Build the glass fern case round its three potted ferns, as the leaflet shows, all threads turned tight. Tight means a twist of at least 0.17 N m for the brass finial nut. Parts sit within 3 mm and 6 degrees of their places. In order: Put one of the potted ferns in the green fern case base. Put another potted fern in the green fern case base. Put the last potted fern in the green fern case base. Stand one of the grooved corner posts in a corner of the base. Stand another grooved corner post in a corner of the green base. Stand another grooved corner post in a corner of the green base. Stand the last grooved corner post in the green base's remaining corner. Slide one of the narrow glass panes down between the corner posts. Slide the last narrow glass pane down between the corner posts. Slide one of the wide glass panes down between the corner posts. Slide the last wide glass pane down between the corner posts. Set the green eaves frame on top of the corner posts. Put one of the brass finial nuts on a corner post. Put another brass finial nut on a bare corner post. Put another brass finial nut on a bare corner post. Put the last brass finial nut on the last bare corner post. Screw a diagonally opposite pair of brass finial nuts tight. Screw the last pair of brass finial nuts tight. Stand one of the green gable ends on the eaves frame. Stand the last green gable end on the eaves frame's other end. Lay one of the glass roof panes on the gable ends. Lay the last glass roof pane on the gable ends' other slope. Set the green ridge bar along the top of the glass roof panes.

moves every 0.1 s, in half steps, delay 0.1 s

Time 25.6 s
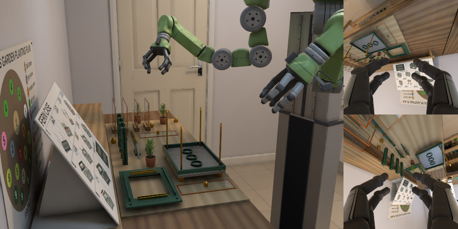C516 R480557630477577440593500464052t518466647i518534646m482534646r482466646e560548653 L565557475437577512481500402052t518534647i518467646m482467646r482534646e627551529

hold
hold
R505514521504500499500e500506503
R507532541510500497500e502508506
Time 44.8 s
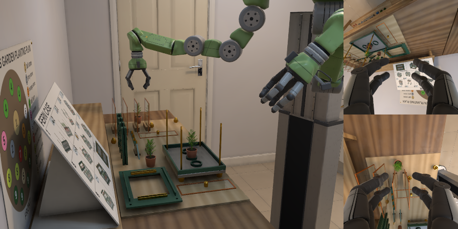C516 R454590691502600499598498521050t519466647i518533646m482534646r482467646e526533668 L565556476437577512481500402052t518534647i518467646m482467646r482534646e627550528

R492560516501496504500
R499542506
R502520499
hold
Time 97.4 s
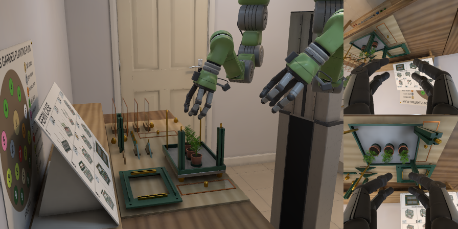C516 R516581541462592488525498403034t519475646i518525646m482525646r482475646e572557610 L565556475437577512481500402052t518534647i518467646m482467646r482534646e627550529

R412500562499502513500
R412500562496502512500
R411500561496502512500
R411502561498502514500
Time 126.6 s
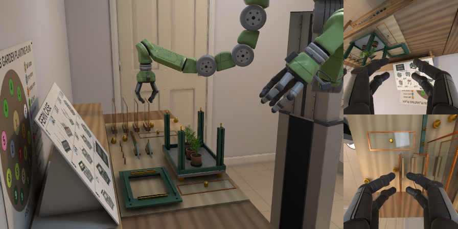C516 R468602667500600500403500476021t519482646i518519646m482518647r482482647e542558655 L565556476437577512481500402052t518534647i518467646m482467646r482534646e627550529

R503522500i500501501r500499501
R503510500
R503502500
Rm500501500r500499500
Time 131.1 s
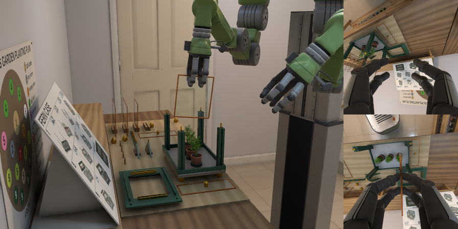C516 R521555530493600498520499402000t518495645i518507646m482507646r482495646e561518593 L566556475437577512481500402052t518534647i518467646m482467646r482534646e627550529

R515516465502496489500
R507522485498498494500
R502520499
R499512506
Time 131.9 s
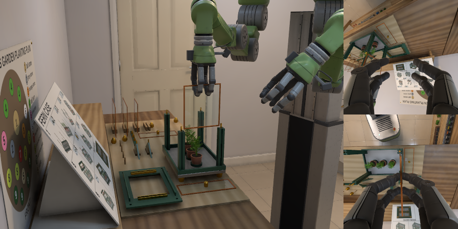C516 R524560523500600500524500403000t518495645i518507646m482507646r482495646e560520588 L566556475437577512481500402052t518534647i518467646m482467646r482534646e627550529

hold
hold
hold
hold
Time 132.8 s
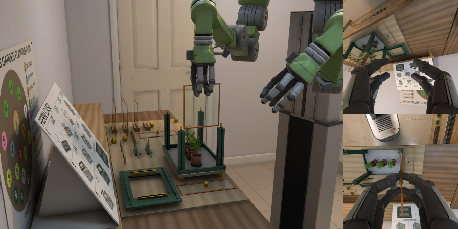C516 R524560523500600500523500403000t518495645i518507646m482507646r482495646e559520589 L566556475437576512481500402052t518534647i518467646m482467646r482534646e627550529

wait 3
R503498505
R503500508498500501500
R503502508
R502502506496502501500
hold
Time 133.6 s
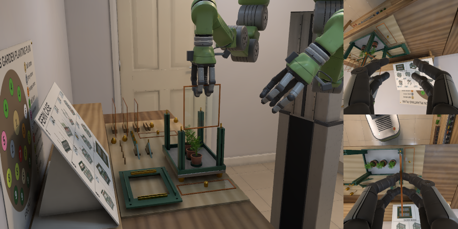C516 R524560524500600499523499403000t518495645i518507646m482507646r482495646e560521589 L566556475437576512481500402052t518534647i518467646m482467646r482534646e627550529

hold
hold
hold
hold
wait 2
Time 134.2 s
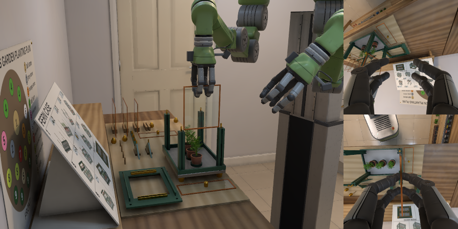C516 R524561524499600498523498403000t518495645i518507646m482507646r482495646e560522590 L566556475437576512481500402052t518534647i518467646m482467646r482534646e627550529

hold
R502500503
R502502503
R501506504
R501506504
R501506504
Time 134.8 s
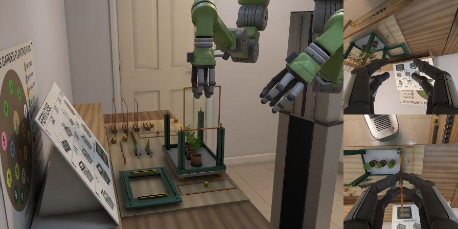C516 R524562524499600498523498403000t518495645i518507646m482507646r482495646e560523590 L566556475437576512481500402052t518534647i518467646m482467646r482534646e627550529

R502504503
hold
hold
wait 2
R501520504
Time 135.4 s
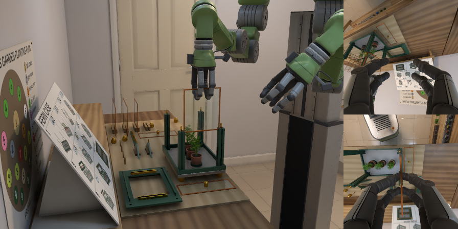C516 R524563524499600498523498403000t518495645i518507646m482507646r482495646e560524590 L566556475437576512481500402052t518534647i518467646m482467646r482534646e627550529

R501546504
R501562504
R501564504
R501566504
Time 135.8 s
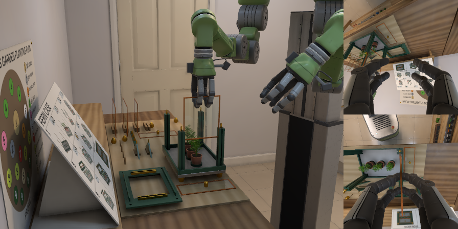C516 R524573524499600498523498403000t518495645i518507646m482507646r482495646e560533591 L566556475437577512481500402052t518534647i518467646m482467646r482534646e627550529

R501568504
R502566503t500525484m500458466e503536508
R503566505
R502558503
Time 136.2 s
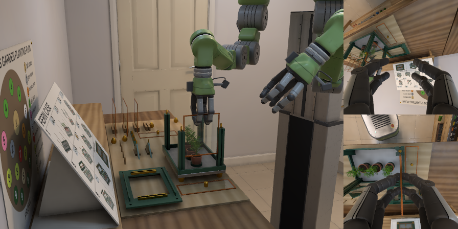C516 R524589524500600498523498403000t518495645i518507646m482507646r482495646e561542592 L566556475437577512481500402052t518534647i518467646m482467646r482534646e627550529

R501546504
R501532504
R501520504
hold
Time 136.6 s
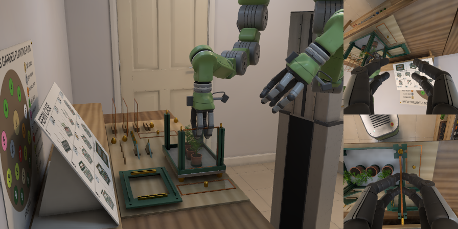C516 R524598524500600498523498403000t518495645i518507646m482507646r482495646e562545593 L566556475437577512481500402052t518534647i518467646m482467646r482534646e627550529

R502500503
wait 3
R501498504t500513493i500476487m500475486r500524487
Rt500499500i500499500m500499500r500501500
Ri500501500m500501500r500499500
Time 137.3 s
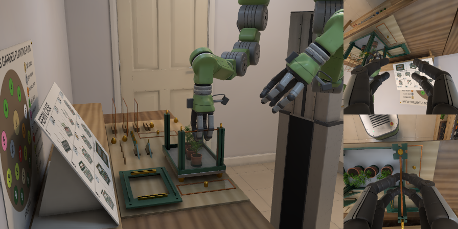C516 R524599524499600498523498403000t518494645i518507646m482507646r482494647e562546593 L566556475437576512481500402052t518534647i518467646m482467646r482534646e627550529

Rt500499500i500501500m500501500
Rt500499499i500501499m500501499r500499499
Rt500498499i500502499m500502499r500498499
Rt500491500i500509499m500508499r500489499
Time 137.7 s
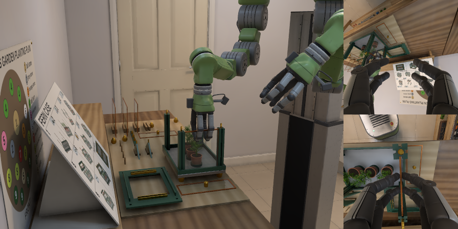C516 R524599524499600498523498403002t518491645i518510646m482510646r482492646e562546593 L566556475437576512481500402052t518534647i518467646m482467646r482534646e627550529

Rt500491501i500509500m500509500r500489500
Rm500506501r500492501
Rt500498501i500503501
hold
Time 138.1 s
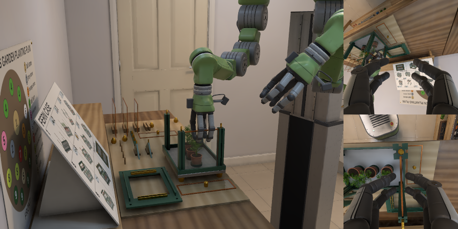C516 R524599524499600498523498403020t518482647i518519647m482518647r482481647e562546593 L566556475437576512481500402052t518534647i518467646m482467646r482534646e627550529

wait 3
R501486502
R501466502
R501448504
R500438507
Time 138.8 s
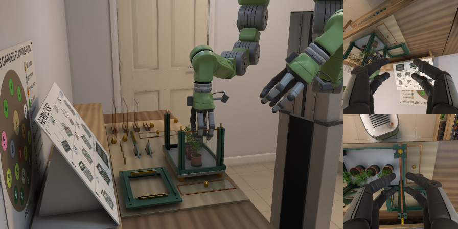C516 R524594524499600497523498403020t518482647i518519647m482518647r482481647e561543593 L565556475437576512481500402052t518534647i518467646m482467646r482534646e627550529

R490444524500502500500
R473458556503508500500
R461472584506516501500
R453480597508520501500
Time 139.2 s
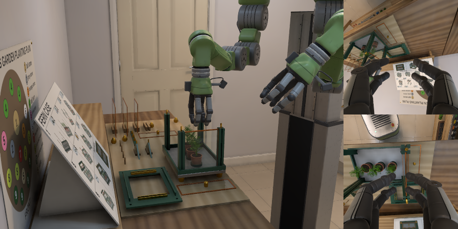C516 R520584531499600498519498402020t518482647i518519647m482518647r482481647e560541598 L566556475437576512481500402052t518534647i518467646m482467646r482534646e627550529

R451482601510524500500e490482544
R451482601511528502500
R452484598512530504500
R452486598512532504500e491474539
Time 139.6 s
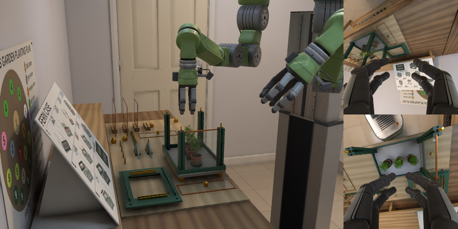C516 R510580553497600504500504400020t518482647i518519647m482518647r482481647e559538608 L565556475437576512481500402052t518534647i518467646m482467646r482534646e627550529

R453488600513534505500
R451492601515536507500
R451496601513538508500
R451498601511538509500
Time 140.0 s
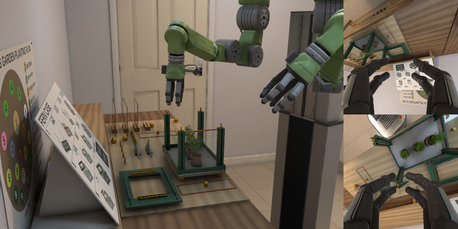C516 R499578573496599514474512404020t518482647i518519647m482518647r482481647e557535616 L566556475437576512481500402052t518534647i518467646m482467646r482534646e627550529

R451500601513538511500
R451500601514540512500
R451500601514540512500
R453500600512538514500e483500524
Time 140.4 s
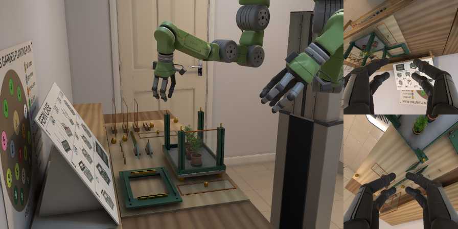C516 R488578595493597524447516417020t518482647i518519647m482518647r482481647e554536623 L566556475437576512481500402052t518534647i518467646m482467646r482534646e627550529

R453500600512538514500
R453504600510536515500
R452508598512534516500
R452512598512534516500
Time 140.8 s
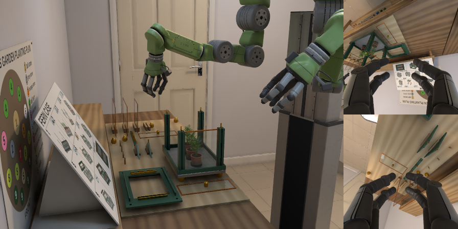C516 R478578616492594533424516437020t518482647i518519647m482518647r482481647e550539628 L566556475437576512481500402052t518534647i518467646m482467646r482534646e627550529

R453518597510532517500
R453526597509530516500
R455528596509528516500
R456530593507526517500e476522525
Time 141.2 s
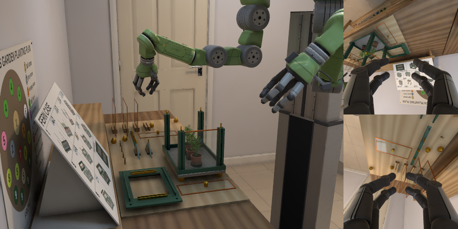C516 R467583637491590542410511458020t518482647i518519647m482518647r482481647e544545633 L565556475437576512481500402052t518534647i518467646m482467646r482534646e627550529

R458530589506522515500
R460526582505516514500
R467522570504512512500
R472520557504510509500
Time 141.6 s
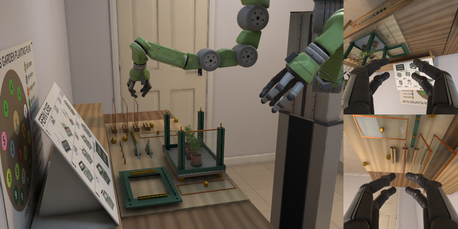C516 R459588654490588547404504472020t518482647i518519647m482518647r482481647e540547638 L565556475437577512481500402052t518534647i518467646m482467646r482534646e627550529

R482518540502506506500
R491520521501502504500
R497516510
R501508502
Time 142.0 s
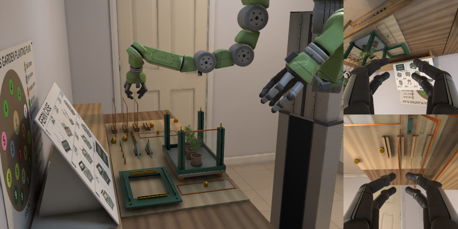C516 R454593663489587549403500477020t518482647i518519647m482518647r482481647e537550641 L565556476437577512481500402052t518534647i518467646m482467646r482534646e627550529

hold
hold
hold
hold
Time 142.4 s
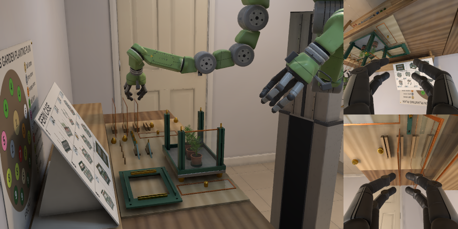C516 R454594663488586549403500477020t518482647i518519647m482518647r482481647e538550641 L565556475437577512481500402052t518534647i518467646m482467646r482534646e627550529

hold
hold
R502498499
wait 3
R504518502
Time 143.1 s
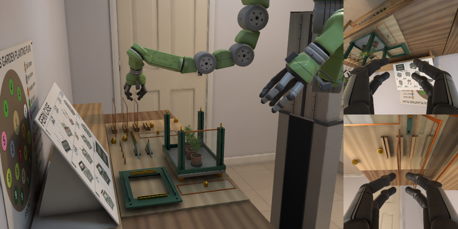C516 R454594663488586549403500477020t518482647i518519647m482518647r482481647e537550641 L565556475437577512481500402052t518534647i518467646m482467646r482534646e627550529

R506538501
R506548501499500498500
R503546500
R501536502500500500500
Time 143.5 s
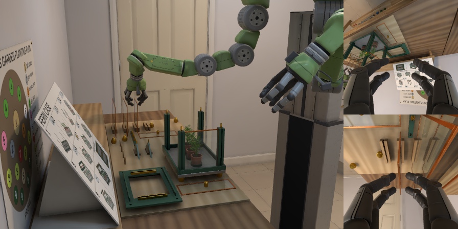C516 R454603663489587549403501477020t518482647i518519647m482518647r482481647e538554641 L565556475437577512481500402052t518534647i518467646m482467646r482534646e627550529

R503524500
R503512500
hold
hold
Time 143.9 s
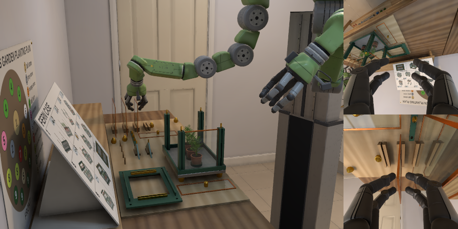C516 R454607663489587549403500477020t518482647i518519647m482518647r482481647e538555641 L565556475437577512481500402052t518534647i518467646m482467646r482534646e627550529

Rt500503500i500497500m500497500r500504500
Rt500505500i500495500m500495500r500506500
Rt500505500i500495500m500495500r500506500
Rt500505500i500495500m500495500r500506500
Rt500505500i500495500m500495500r500506500
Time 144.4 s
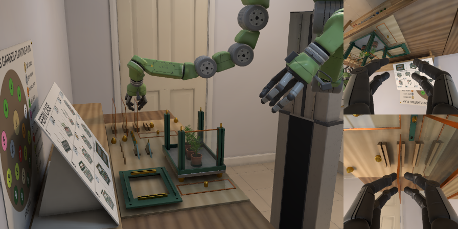C516 R454607663489587549403500477012t518487647i518515647m482514647r482486647e538555641 L565556475437577512481500402052t518534647i518467646m482467646r482534646e627550529

Rt500505500i500495500m500495500r500506500
Rt500505500i500495500m500494500r500506500
Rt500505500i500495500m500494500
Rt500505498i500492497m500492497r500509496
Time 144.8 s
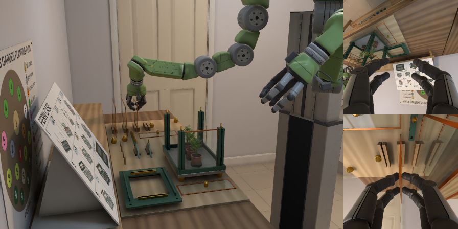C516 R454607663489587549403500477001t518492647i518510647m482509647r482492648e538555641 L565556475437577512481500402052t518534647i518467646m482467646r482534646e627550529

Rt500516490i500476486m500475485r500526484
Rt500527482i500462473m500462472r500539471
Rt500529479i500459468m500459467r500542466
Rt500528480i500460469r500541467
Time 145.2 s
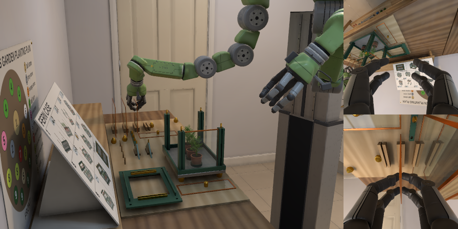C516 R454607663489587549403500477000t518495645i518507646m482507646r482495646e538555641 L565556476437577512481500402052t518534647i518467646m482467646r482534646e627550529

Rt500528481m500460469r500541468
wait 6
R503494500
R503476500
R504456499
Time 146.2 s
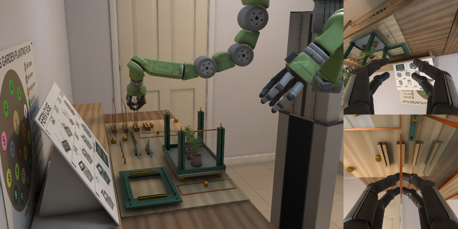C516 R454606663489587549403500477000t518495645i518507646m482507646r482495646e538555641 L565556475437577512481500402052t518534647i518467646m482467646r482534646e627550529

R516444484500498500500
R528442463499494498500
R542446441497484495500
R553452426494472495500
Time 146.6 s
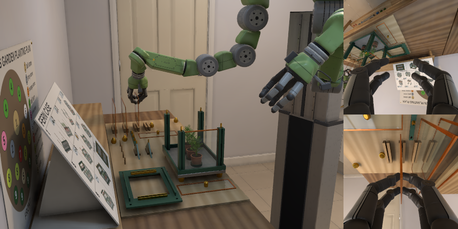C516 R458595658487587547404500473000t518495645i518507646m482507646r482495646e543553639 L565556476437577512481500402052t518534647i518467646m482467646r482534646e627550529

R558456420493464493500
R560458418491460491500
R560458418491456491500
R559458421493450493500
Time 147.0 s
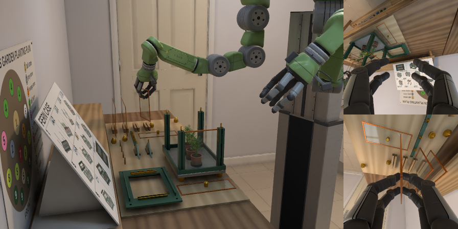C516 R470586640479590537415502447000t518495645i518507646m482507646r482495646e555553636 L566556475437577512481500402052t518534647i518467646m482467646r482534646e627550529

R559458421492446496500
R558458420493446497500e552486497
R558458420496444498500e545490498
R559458421497444500500e539500499
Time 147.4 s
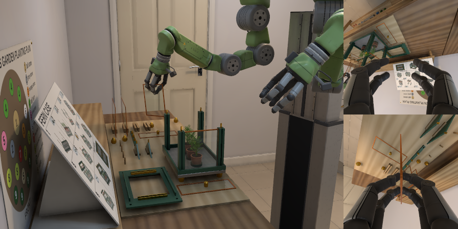C516 R482577622468592523442500418000t518495645i518507646m482507646r482495646e567551636 L565556475437577512481500402052t518534647i518467646m482467646r482534646e627550529

R558458420497444502500
R558458420498444504500
R558458420499448506500
R559458421499450508500
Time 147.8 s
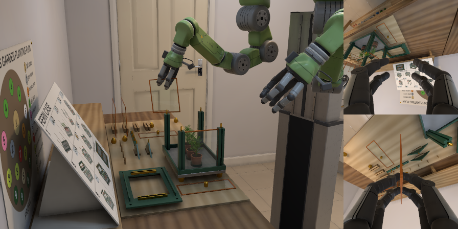C516 R494568604459591507480498402000t518495645i518507646m482507646r482495646e575551635 L565556475437577512481500402052t518534647i518467646m482467646r482534646e627550528

R559458421500454510500
R556460423501460509500
R551464430503468508500
R543472440502476506500
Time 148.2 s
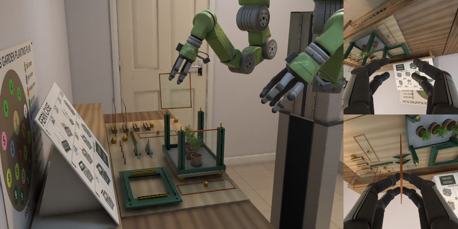C516 R506559586453588494512499401000t518495645i518507646m482507646r482495646e579549634 L566556475437577512481500402052t518534647i518467646m482467646r482534646e627550528

R532488455500484503500
R525502470498490501500
R514514485
R506518498498498501500
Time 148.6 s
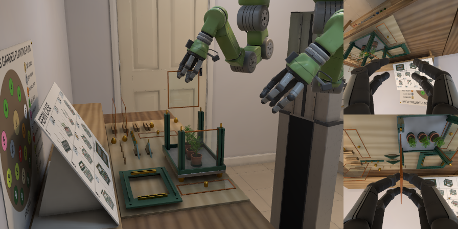C516 R512557577452587490522500402000t518495645i518507646m482507646r482495646e580549632 L565556475437577512481500402052t518534647i518467646m482467646r482534646e627550528

R502512503
Rt500527482m500459468
hold
hold
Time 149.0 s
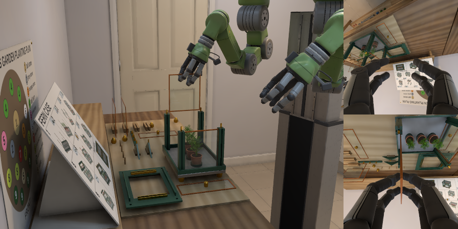C516 R512560577451587489523500403000t518495645i518507646m482507646r482495646e581552633 L566556475437577512481500402052t518534647i518467646m482467646r482534646e627550528

hold
hold
R501498504
hold
R501498504
R501498504
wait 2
R502502503 L501502502
hold
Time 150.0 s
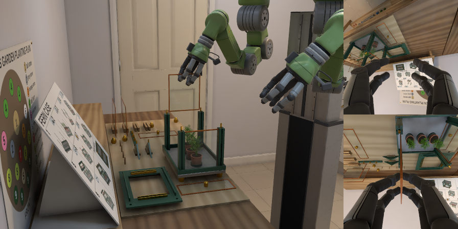C516 R512560577451587489523500403000t518495645i518507646m482507646r482495646e581552633 L565556475437577512481500402052t518534647i518467646m482467646r482534646e627551528

hold
hold
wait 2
R502496503
hold
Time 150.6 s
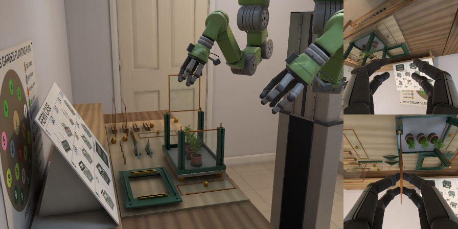C516 R512560577451587489523500403000t518495645i518507646m482507646r482495646e581552633 L565557475437577512481500402052t518534647i518467646m482467646r482534646e627551528

R501496502
hold
hold
R501498504
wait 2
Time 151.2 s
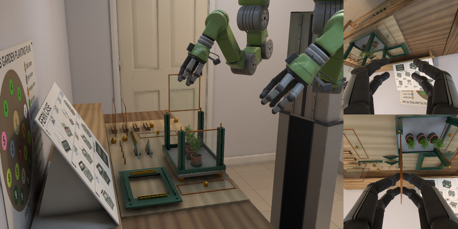C516 R512560577451587489523500403000t518495645i518507646m482507646r482495646e581552633 L565557475437577512481500402052t518534647i518467646m482467646r482534646e627551528

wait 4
R502500503500498500500
R501504504
R501504504500498500500e496510498
R501504504500498500500
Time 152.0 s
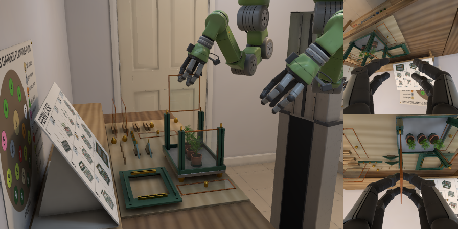C516 R512561577451587488524500403000t518495645i518507646m482507646r482495646e580553633 L566557475437577512481500402052t518534647i518467646m482467646r482534646e627551528

hold
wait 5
L501498504
hold
hold
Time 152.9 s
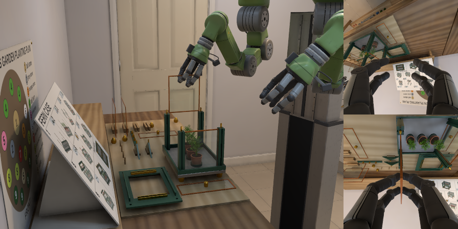C516 R512561577452587488524500403000t518495645i518507646m482507646r482495646e580553633 L565557475437577512481500402052t518534647i518467646m482467646r482534646e627551528

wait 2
R501500502
R501504502500498500500
R501506504
R501508504t500526483i500460469m500459467
R502508503
